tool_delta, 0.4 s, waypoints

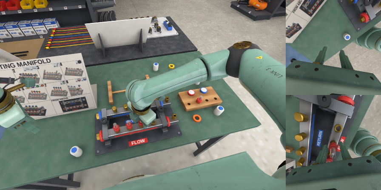R -5 519 249, 1 100 1, 67 0 -74, 38. L -373 409 186, 0 100 0, 75 0 -66, 41. Base. Camera 630, 0 79 61, 100 0 0

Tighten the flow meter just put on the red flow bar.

R500500500500500399500 L500500500 B500500500
